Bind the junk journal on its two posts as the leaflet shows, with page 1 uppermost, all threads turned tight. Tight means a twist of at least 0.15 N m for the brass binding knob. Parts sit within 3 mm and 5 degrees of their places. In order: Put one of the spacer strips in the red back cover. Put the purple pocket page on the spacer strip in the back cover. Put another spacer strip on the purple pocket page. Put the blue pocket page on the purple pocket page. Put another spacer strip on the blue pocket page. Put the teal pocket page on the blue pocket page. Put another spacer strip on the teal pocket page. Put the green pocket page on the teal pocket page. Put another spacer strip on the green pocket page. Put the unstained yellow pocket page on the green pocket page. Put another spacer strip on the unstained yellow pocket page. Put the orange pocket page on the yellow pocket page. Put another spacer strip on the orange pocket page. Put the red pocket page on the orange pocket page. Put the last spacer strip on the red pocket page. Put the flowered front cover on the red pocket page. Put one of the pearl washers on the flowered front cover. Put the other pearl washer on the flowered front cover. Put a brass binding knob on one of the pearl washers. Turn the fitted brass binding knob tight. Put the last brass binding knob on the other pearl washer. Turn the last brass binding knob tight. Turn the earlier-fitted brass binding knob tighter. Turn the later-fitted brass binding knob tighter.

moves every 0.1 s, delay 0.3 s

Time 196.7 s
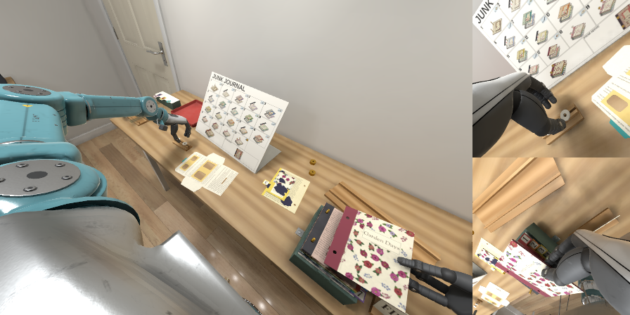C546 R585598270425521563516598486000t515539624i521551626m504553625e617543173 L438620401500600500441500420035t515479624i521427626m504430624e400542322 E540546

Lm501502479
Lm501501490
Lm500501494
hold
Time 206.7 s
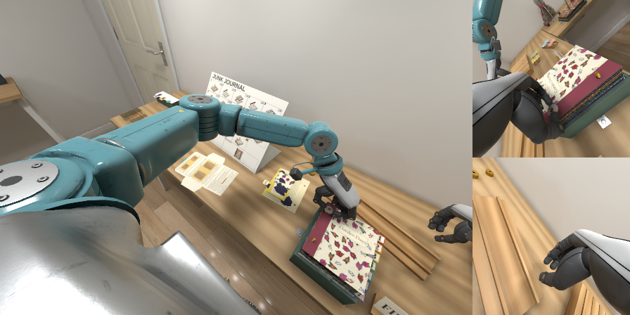C546 R634613292500600500544500590016t515531624i521562626m504563625e619541201 L563608304500600500424500565009t517471606i518438608m506456568e477553337 E540546

hold
hold
hold
L500501500
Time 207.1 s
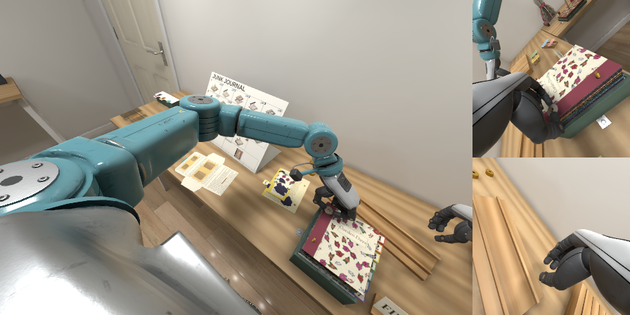C546 R634613292500600500544500590016t515531624i521562626m504563625e619541201 L563609304500600500424500565009t517471606i518438608m506456568e477554337 E540546

L500502500
L500502500
L500502500
hold
L500502500
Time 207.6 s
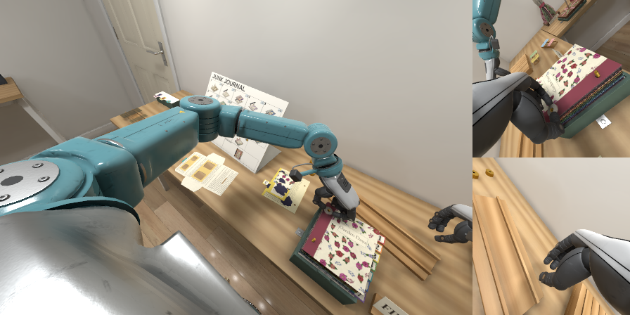C546 R634613291500600500544500590016t515531624i521562626m504563625e619541201 L563609304500600500424500565009t517471606i518438608m506456568e477554337 E540546

hold
hold
hold
Li500502499
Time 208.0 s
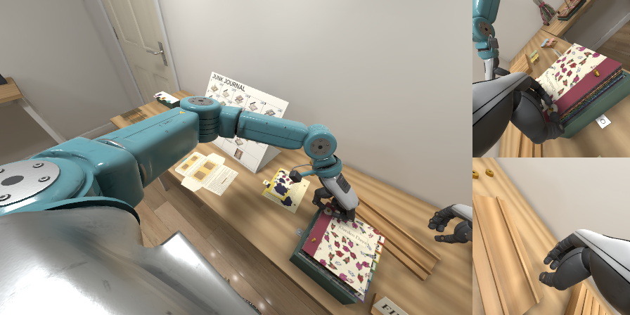C546 R634613291500600500544500590016t515531624i521562626m504563625e619541201 L563610304500600500424500565009t517471606i518438608m506456568e477554337 E540546

Li500501500
Lt500501500i500499500
Lt500502500i500498500
Lt500503501i500497500
Lt499507501i499493499m500500502
Li499493499m500500504
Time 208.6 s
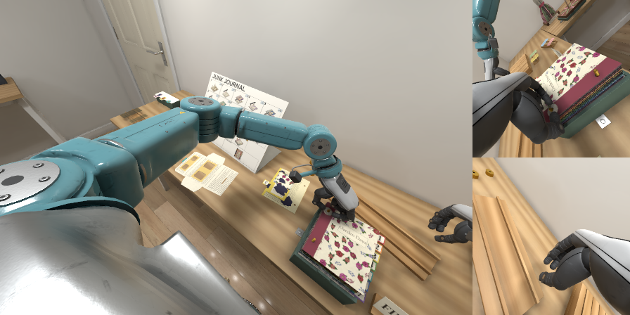C546 R634613291500600500544500590016t515531624i521562626m504563625e619541201 L563610304500600500424500565009t517471606i518437608m506456568e477555337 E540546

Lt499503500m500500504
Lm500500503
Lm500500502
hold
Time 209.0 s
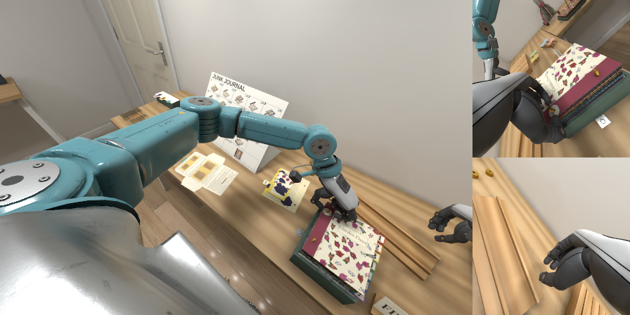C546 R634613291500600500544500590016t515531624i521562626m504563625e619541201 L563610304500600500424500565019t517477607i517431608m506456570e477555337 E540546

Lm500500501
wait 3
L500499500
L500496500
L500493500
L500483500
L500469501
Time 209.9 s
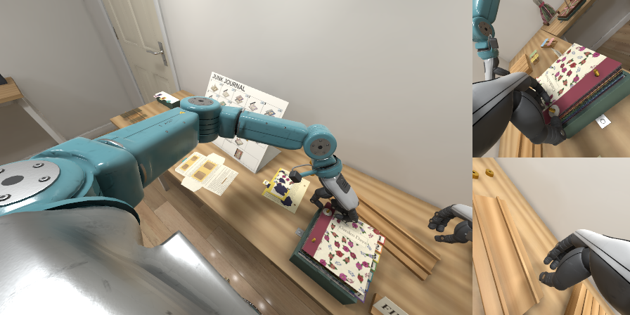C546 R634613291500600500544500590016t515531624i521562626m504563625e619541201 L563610304500600500424500565020t516478607i517429607m506456574e477554337 E540546

L492467511500497500500
L477478529500491500500e469485512
L464492545499485500500e452491513
L457502551499483500500e445496510
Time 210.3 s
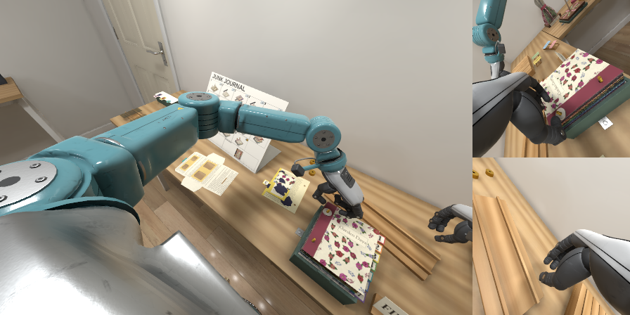C546 R634613291500600500544500590016t515531624i521562626m504563625e619541201 L563602304500600500424500565020t516478607i517429607m506456574e477551337 E540546

L455507551500483500500
L454509551500482501500
L453508550500482501500
L452508549500482500500
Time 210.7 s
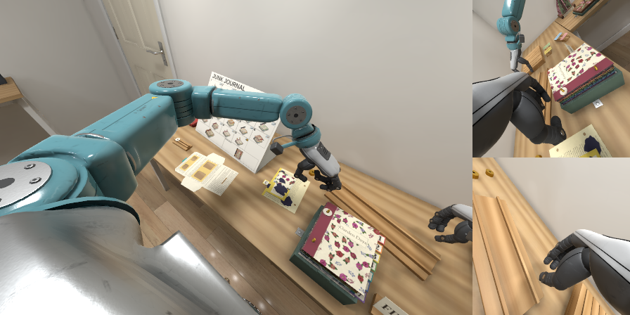C546 R634613291500600500544500590016t515531624i521562626m504563625e619541200 L550597321500600500413500549020t516478607i517429607m506456574e459547342 E540546

L451508548500482500500e453495490
L450508547500482500500e457493488
L449508546500481501500
L447509544500481501500
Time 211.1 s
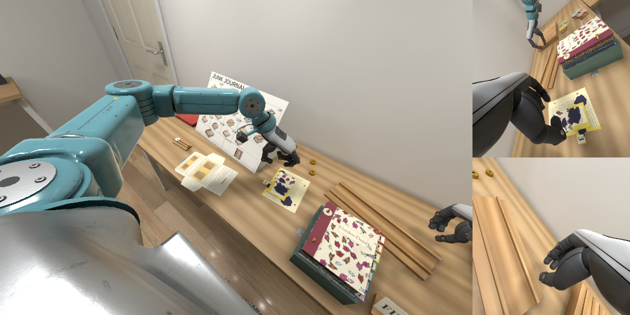C546 R634612291500600500544500590016t515531624i521562626m504563625e619541200 L530600342500600500403500524020t516478607i517429607m506456574e436547341 E540546

L446509543501481500500
L445509542501481500500
L445508541500481500500
L444508539500481501500
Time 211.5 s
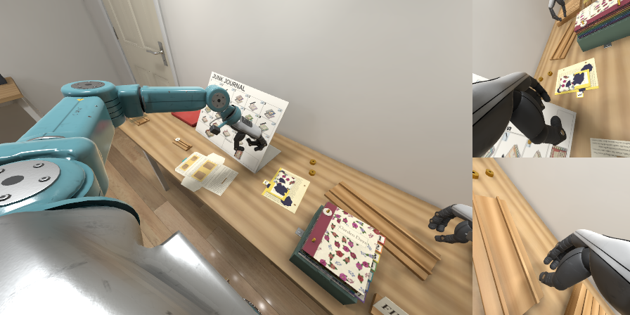C546 R634613291500600500544500590016t515531624i521562626m504563625e619541201 L508604362500600499400500496020t516478607i517429607m506456574e419545335 E540546

L443509537500481501500
L442508536500481500500
L441508535501481500500
L440508533501481500500
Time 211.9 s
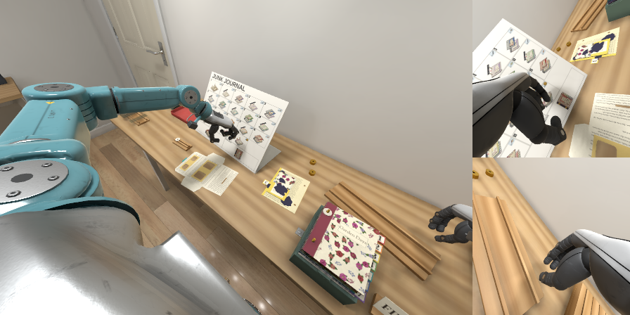C546 R634613291500600500544500590016t515531624i521562626m504563625e619541201 L484607380500600500405500469020t516478607i517429607m506456574e408543329 E540546

L439509531500481501500
L438509530500481501500
L441509527500482500500
L447510522500484500500
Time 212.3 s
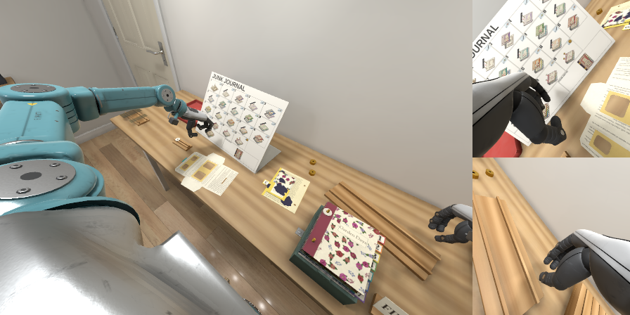C546 R634613291500600500544500590016t515531624i521562626m504563625e619541201 L458611395501600500418500443020t516478607i517429607m506456574e402542324 E540546

L461513516501488501500
L479517509501493501500
L492515503
hold
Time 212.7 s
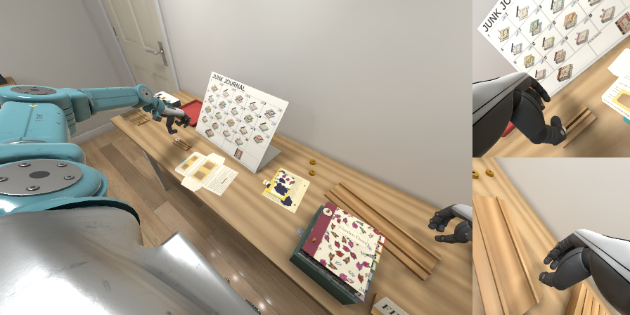C546 R634613291500600500544500590016t515531624i521562626m504563625e619541201 L433615406501600499436500423020t516478607i517429607m506456574e402543324 E540546

hold
hold
hold
L500506500
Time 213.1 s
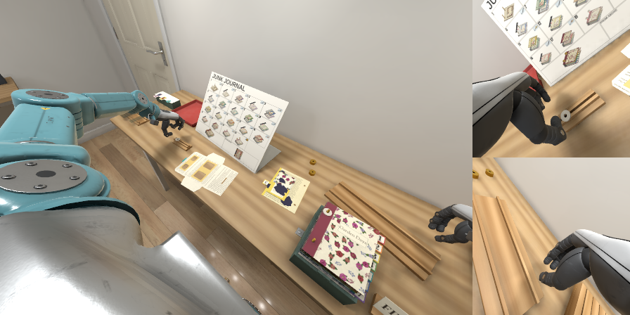C546 R634613291500600500544500590016t515531624i521562626m504563625e619541201 L427620409500600500441500420020t516478607i517429607m506456574e404545325 E540546

L500511500
L501515500
L501517500
L500517499
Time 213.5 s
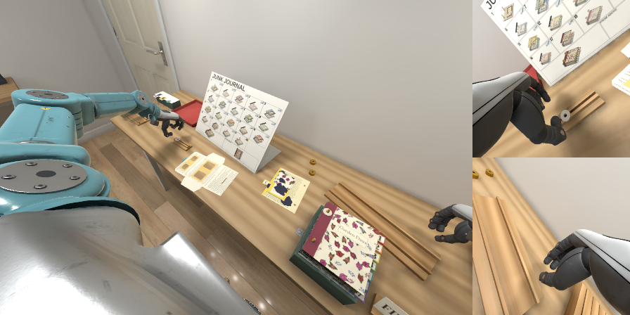C546 R634613291500600500544500590016t515531624i521562626m504563625e619541201 L427621409500600500441500420020t516478607i517429607m506456574e404546325 E540546

L500515499
L500511500
L500508501
L500505500
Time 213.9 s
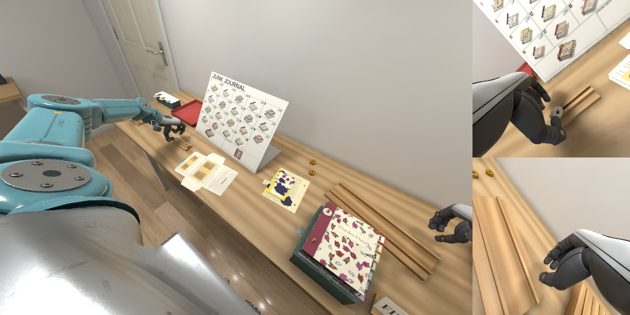C546 R634613291500600500544500590016t515531624i521562626m504563625e619541201 L427628408500600500440500420020t516478607i517429607m506456574e406549327 E540546

L500502500
hold
hold
Lt501497499i500503500
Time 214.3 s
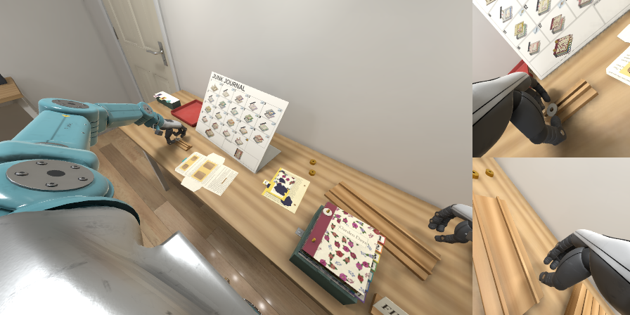C546 R634613291500600500544500590016t515531624i521562626m504563625e619541201 L428632408500600500440500420020t516478607i517429607m506456574e408551327 E540546

Lt501495499i500505500
Lt501495500i501505500
Li501505500
Li500505500
Lt500499500i500505500
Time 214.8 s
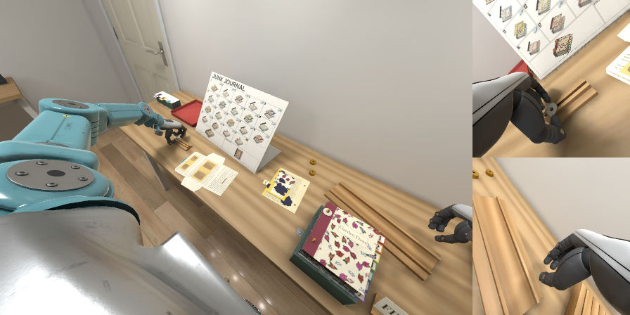C546 R634613291500600500544500590016t515531624i521562626m504563625e619541201 L428632409500600500440500420016t517475606i517431607m506456574e408551327 E540546

Lt500498500i500505500
Lt500500499i500501499
Lt500498498i500502498m500500497
hold
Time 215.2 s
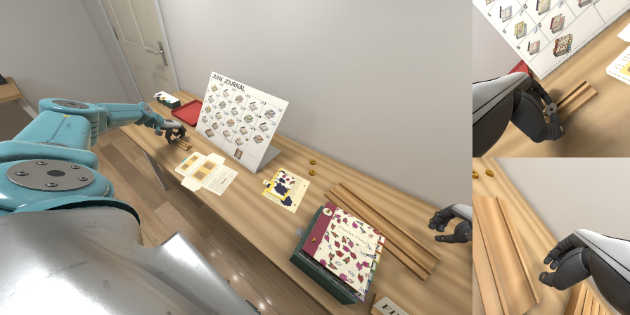C546 R634613291500600500544500590016t515531624i521562626m504563625e619541201 L428632409500600500440500420011t517472607i518437608m506456574e408551327 E540546

Lt501496499i501503499m500500497
Lm500500497
Lt500498500m500500497
Li500504499m500500497
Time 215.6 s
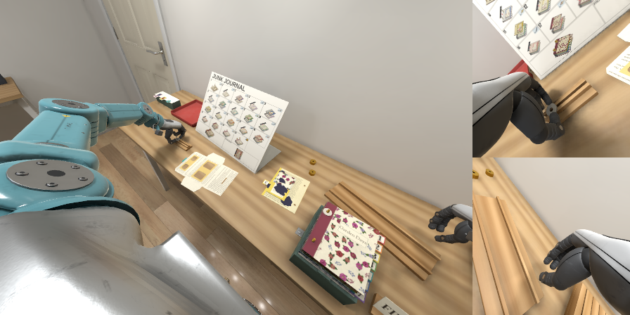C546 R634613291500600500544500590016t515531624i521562626m504563625e619541201 L428632409500600500440500420009t517471606i518438607m506456572e408551327 E540546

Lm500500497
hold
L500500500m500499497
L500497500
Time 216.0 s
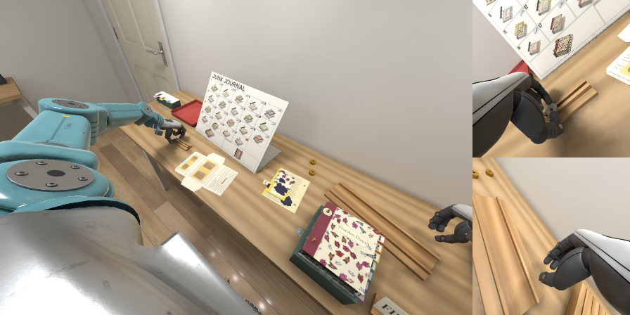C546 R634613291500600500544500590016t515531624i521562626m504563625e619541201 L428631409500600500440500420008t518470606i518438607m506456568e408551327 E540546

L500491500
L500478499
L505469497500501500500
L523471487499505500500
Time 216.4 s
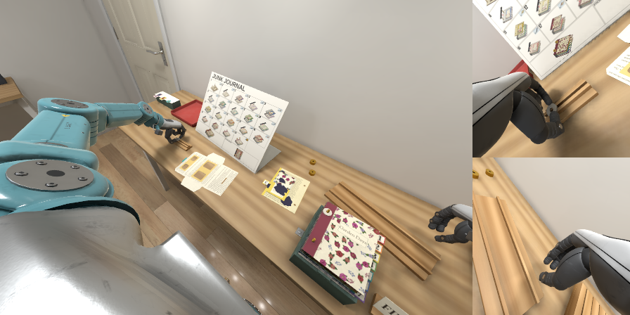C546 R634613291500600500544500590016t515531624i521562626m504563625e619541201 L428631409500600500440500420008t518470606i518438608m506455564e408551327 E540546

L543479476499511500500
L553486469500514500500
L556489465500515499500
L557491463500515499500
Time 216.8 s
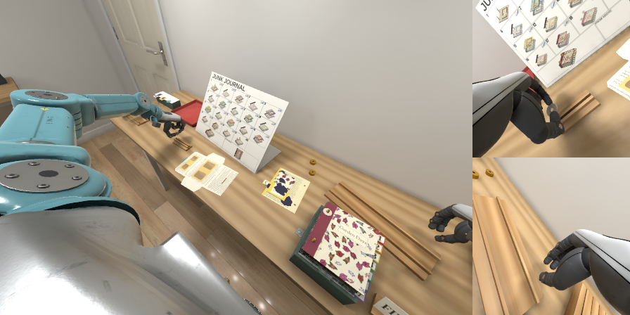C546 R634613291500600500544500590016t515531624i521562626m504563625e619541201 L432620406500600500438500422008t518470606i518438608m506455564e403544324 E540546

L556492462499515500500
L555492461499515500500
L554491460500516499500
L553491458500516499500
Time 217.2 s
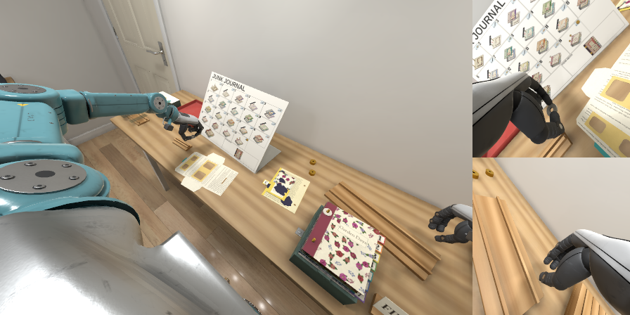C546 R634613291500600500544500590016t515531624i521562626m504563625e619541201 L455615392500600500423500436008t518470606i518438608m506455564e400541322 E540546

L552492457499516500500
L551492456499516500500
L550491455499516500500e518506514
L548491454500516500500
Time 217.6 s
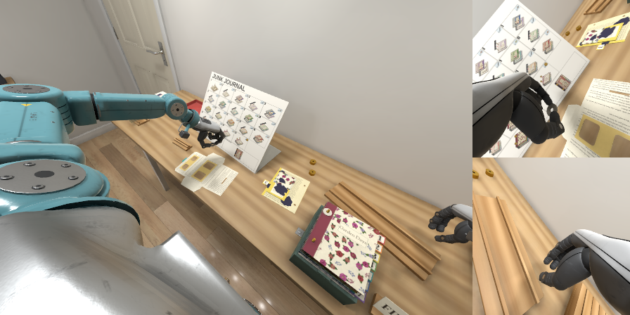C546 R634613291500600500544500590016t515531624i521562626m504563625e619541201 L478611374500600500410500456008t518470606i518438608m506455564e402542324 E540546

L547491453500516499500
L545492451499516499500
L544491450499516500500
L543491449500516500500
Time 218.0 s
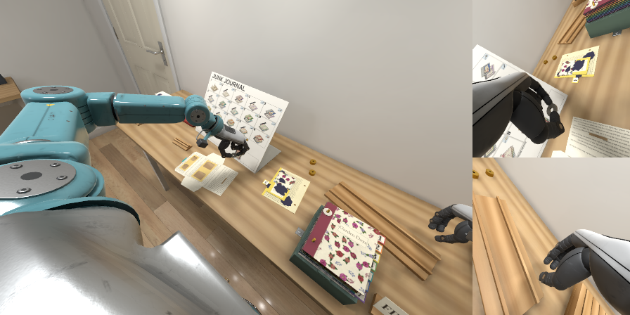C546 R634613291500600500544500590016t515531624i521562626m504563625e619541201 L500607355499600500402499478008t518470606i518438608m506455564e409545329 E540546

L542491448500516500500e542510515
L540491446499516499500e546508513
L539491445499516499500e550506511
L537491444500516500500
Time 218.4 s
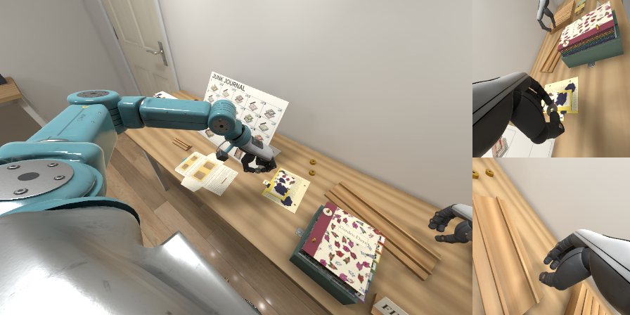C546 R634613291500600500544500590016t515531624i521562626m504563625e619541201 L519604333499600500400499502008t518470606i518438608m506455564e423550336 E540546

L536491444500516500500
L534491443500516499500
L532491442500516499500
L531490441500516500500
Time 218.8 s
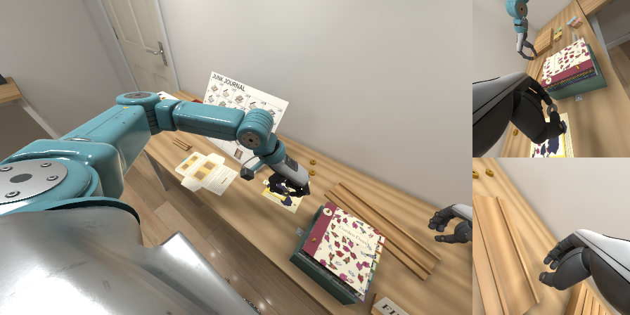C546 R634613291500600500544500590016t515531624i521562626m504563625e619541201 L536600310500600500403500526008t518470606i518438608m506455564e445553341 E540546

L529491441499515500500e560497484
L525492444499514500500
L521493451500513499500
L515495465500509499500
